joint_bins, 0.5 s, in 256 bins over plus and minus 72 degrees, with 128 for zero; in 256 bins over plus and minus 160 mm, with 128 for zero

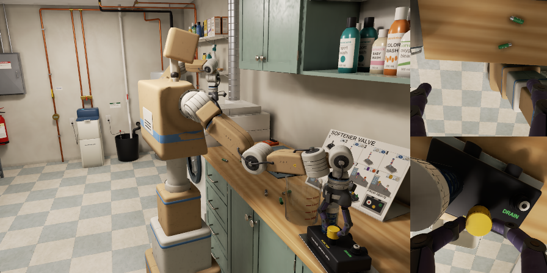R joints 35 41 52 55 -21 -108 41, 293 -711 104, 0 1 -100, 13 -99 -1, 29, tips 0 -23 146, 0 23 146. L joints 132 49 -122 106 -84 26 -129, 366 368 275, 0 0 -100, 0 -100 0, 126, tips 0 75 146, 0 -74 147. Torso joints 618. Base. Camera -391 -1352 642, 36 90 -26, 92 -38 -2

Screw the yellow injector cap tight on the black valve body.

130 129 129 125 118 129 112 75 128 110 134 128 151 137 128 128 128 128 128 128 128 255 128 128 128 128 128 128 128 128 128 128
